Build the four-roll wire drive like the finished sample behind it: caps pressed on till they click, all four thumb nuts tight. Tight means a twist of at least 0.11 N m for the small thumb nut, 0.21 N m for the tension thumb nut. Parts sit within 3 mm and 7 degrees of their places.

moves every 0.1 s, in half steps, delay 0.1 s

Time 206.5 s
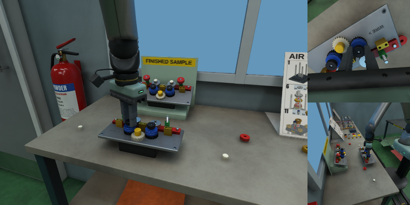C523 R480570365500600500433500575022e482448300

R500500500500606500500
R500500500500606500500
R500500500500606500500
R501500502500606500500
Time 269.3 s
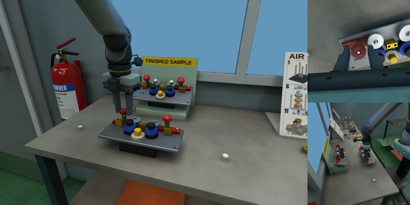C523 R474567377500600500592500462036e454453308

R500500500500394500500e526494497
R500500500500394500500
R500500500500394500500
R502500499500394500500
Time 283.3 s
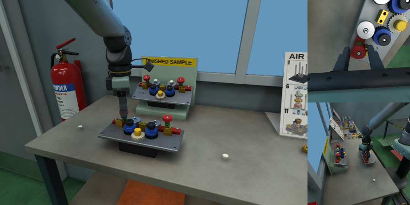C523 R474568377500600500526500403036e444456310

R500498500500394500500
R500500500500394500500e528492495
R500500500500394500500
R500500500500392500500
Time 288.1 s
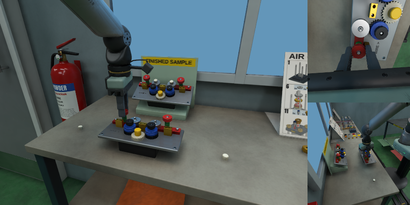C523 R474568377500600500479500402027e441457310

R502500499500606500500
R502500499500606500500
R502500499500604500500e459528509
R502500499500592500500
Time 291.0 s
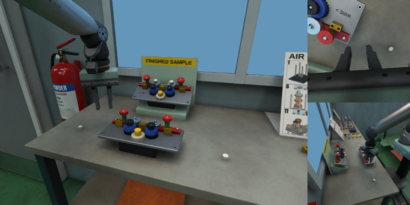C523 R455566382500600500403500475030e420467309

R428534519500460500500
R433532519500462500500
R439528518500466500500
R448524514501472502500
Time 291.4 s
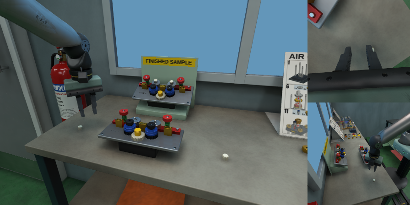C523 R439573386500600500415500447030e416472310

R461518510501478502500
R475512507500486500500
R485508504500492500500
R492504502
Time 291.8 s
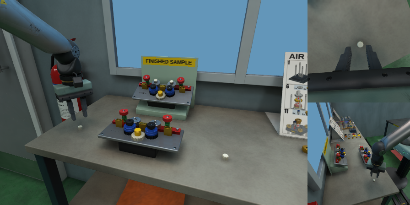C523 R430578389500600500426500433030e414475311

hold
hold
R501512502
R499528502
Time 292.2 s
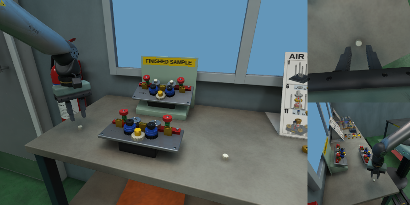C523 R429578389500600500427500432030e414475311

R498540501
R500544500
R500536500
R500522500
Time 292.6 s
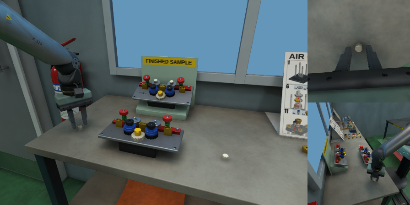C523 R429587389500600500427500432030e413479314

R500510500
hold
hold
R500500500500500500481
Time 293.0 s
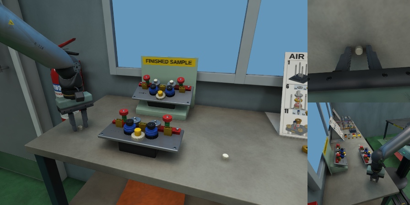C523 R429589389500600500427500432030e413481315

R500500500
hold
hold
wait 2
R500486500
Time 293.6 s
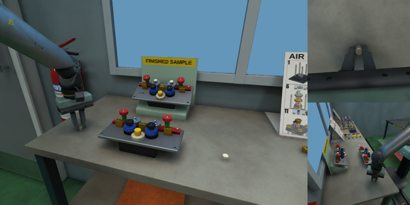C523 R429589389500600500427500432015e413481315

R504468499e496486486
R519448493500498500500
R538436488500494500500
R566436483500490500500
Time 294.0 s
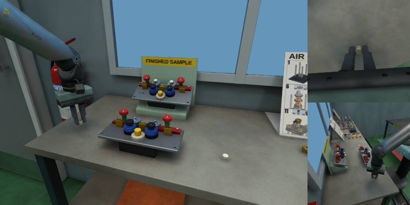C523 R431581388500600500428500431015e413477313

R583446477500490500500
R591456475500488500500
R595460475500488500500
R595462475498488499500
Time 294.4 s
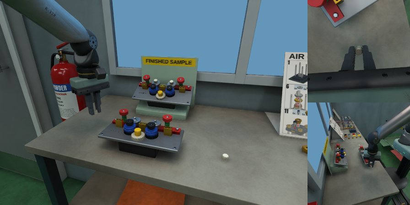C523 R450569383499600501434500425015e423466309

R592462474498488499500
R591464475500488500500e542472493
R589466475500488500500
R577478478500490500500
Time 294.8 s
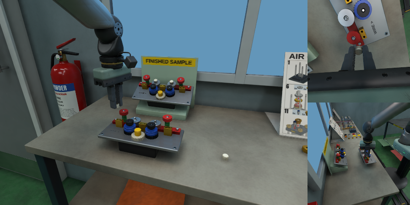C523 R471561378500600501441500419015e433458308

R564494483500492500500
R541508489499494498500
R519514495
R508514498
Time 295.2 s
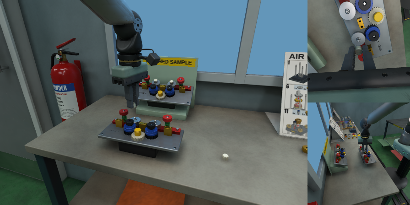C523 R482560374500600500446500416015e440456308

R504510499500500500500
hold
hold
hold
R498508501500500500492
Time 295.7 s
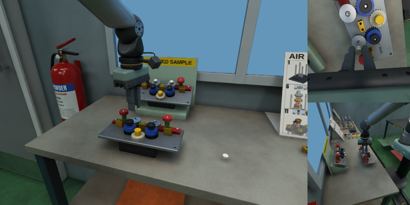C523 R483562374500600500446500416015e441456309

R498520501
R500530500
R499532498
R499528498
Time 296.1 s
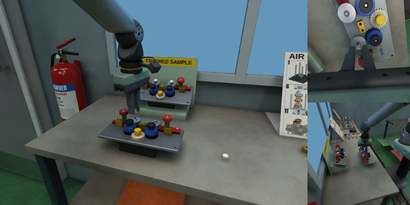C523 R483566374500600500446500416015e440458311

R500522500
R500518500
R500514500
hold
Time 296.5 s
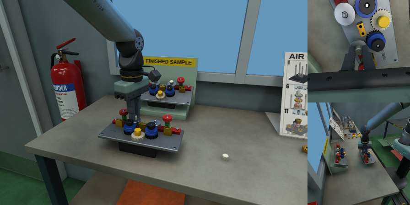C523 R483571374500600500446500416015e441460313

hold
R498504501
R498498501
hold
hold
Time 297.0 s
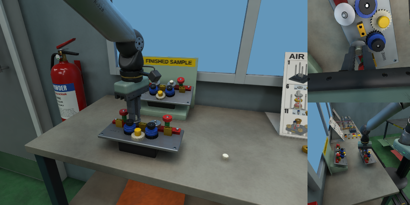C523 R483571374500600500446500416015e441460313

R498498501499500502515
R498498501499500502507
R500498500
hold
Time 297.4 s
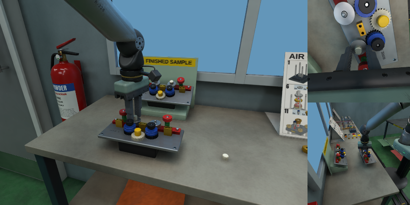C523 R483570374499600499446499416021e441460313

R502492499
R500478500
R500458500
R502438499
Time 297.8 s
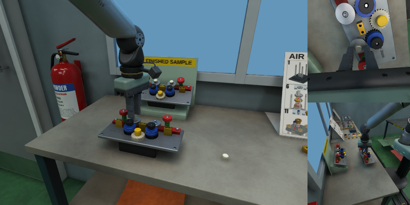C523 R483567374499600499446499416022e441459312

R519440493
R545462482e515484486
R570488474500500500508
R587512467
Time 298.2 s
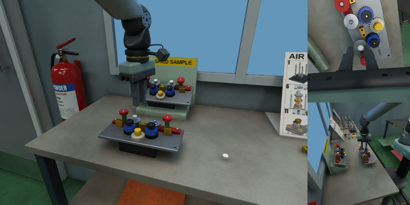C523 R490557372499600500446499416026e443454308

R596526463
R598532462
R596532463499498498500
R596532463
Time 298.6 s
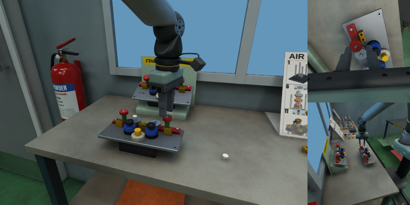C523 R511562364499600500446499416030e454455311

R596532463
R596532463e560524524
R594532463e561526521
R590532464e564526516
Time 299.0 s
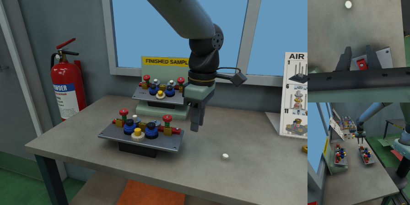C523 R532569355500600499447499415030e467459316

R579530469e557524514
R560528478e547522513
R539526484e534518510
R522520490e520514505
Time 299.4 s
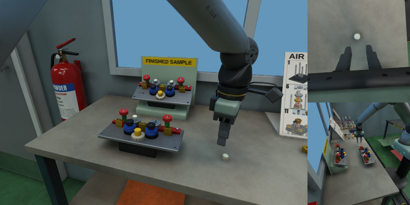C523 R548576349500600499447499415030e480464320

R509514496e509508504
Re502502501
hold
hold
R500512500
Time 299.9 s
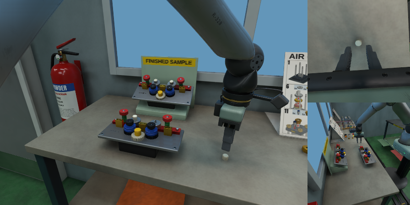C523 R550579348500600499447499415030e483466321

R501526502
R502540501
R500544500
R500534500
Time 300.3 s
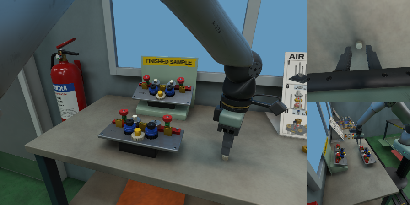C523 R550584349500600499447499415030e484469322

R500522500
R500510500
hold
hold
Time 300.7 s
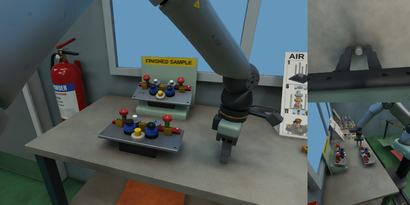C523 R550589349500600499447499415030e486472324

R500500500502500499481
hold
hold
hold
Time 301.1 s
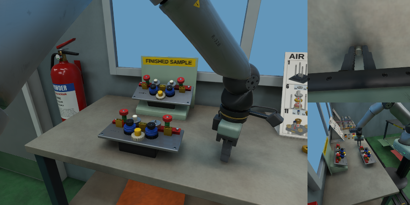C523 R550589349500600500447500415015e486472324

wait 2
R500486500
R496470501
R483448506
R467434515
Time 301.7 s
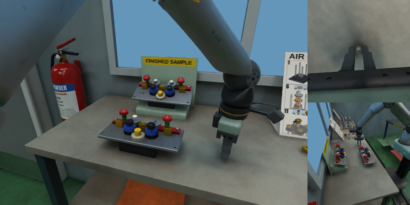C523 R550586349500600501447500415015e485470322

R442436523
R423446530e432468485
R416454534
R413460537
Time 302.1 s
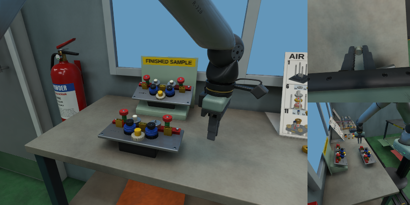C523 R538572353500600501447501415015e473461318

R412462535
R414460535
R414462537
R418468534
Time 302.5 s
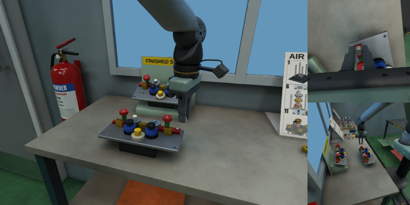C523 R518563361500600500447501415015e459456313

R429480529
R442492523
R463506516
R482516509501500502500
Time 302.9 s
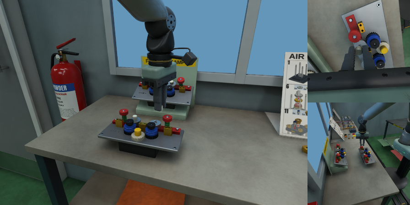C523 R502558368500600500447500415015e450454309

R493514504
R498508501
hold
hold
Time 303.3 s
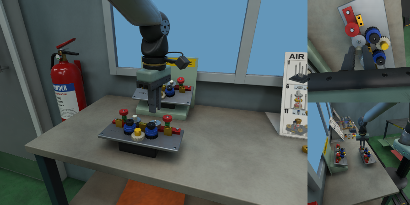C523 R500561369499600500447500415015e450455310

hold
R500510500500500500490e494508508
R500522500
R500530500
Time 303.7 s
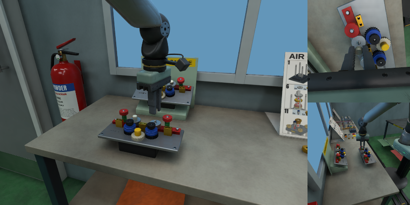C523 R500563369499600500447500415015e449455311

R502534499
R500530500
R500522500
R500516500
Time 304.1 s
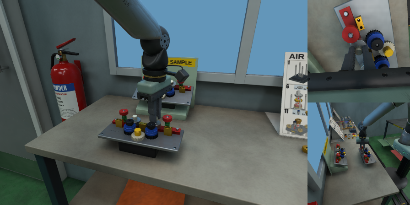C523 R500570369499600500447500415015e450458314

R500514500
hold
hold
R500504500
R500498500
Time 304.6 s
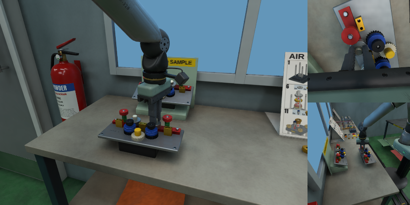C523 R500571369499600501447500415015e450459315

hold
hold
R500498500500502500515
R500498500499502498507
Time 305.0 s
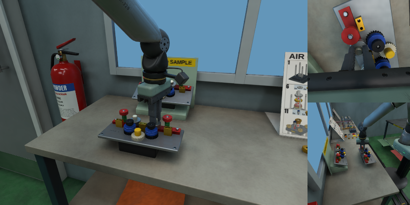C523 R500571369500600500447500415015e450459315

hold
hold
R498492501
R497478503
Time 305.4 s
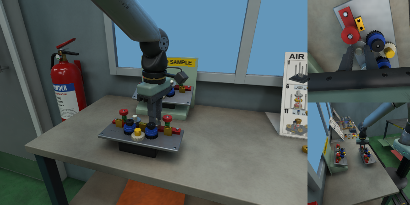C523 R500570369500600500446500416022e449459315

R488458509
R473436517
R459420527
R455416532
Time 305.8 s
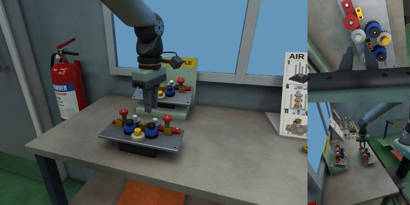C523 R495559372500600500446501416022e447456311

R451418533498498501540
R452422531498500501540
R456434530501500502540
R465448526501500502540
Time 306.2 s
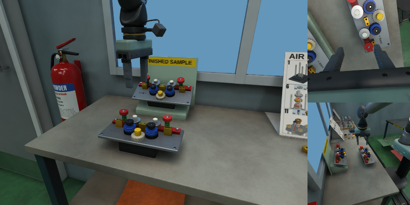C523 R485541379500600500446500416062e443452305

R474466519500500500540
R483486513500500500516e488508503
R489498507
hold
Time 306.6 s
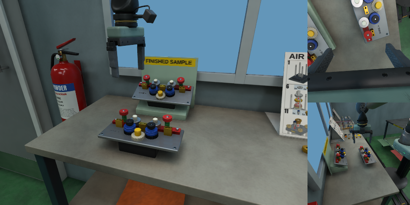C523 R480535383500600500446500416110e441452304

hold
hold
hold
hold
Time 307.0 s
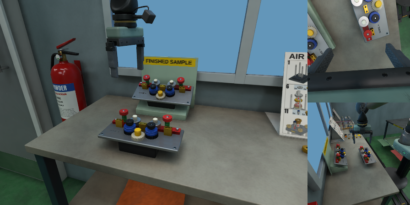C523 R479535383500600500446500416110e441453304

hold
hold
hold
hold
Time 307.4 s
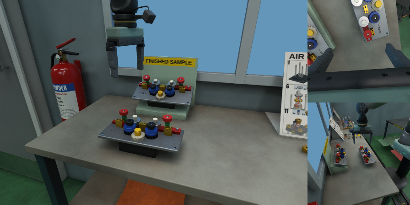C523 R479535383500600500446500416110e441453304

done
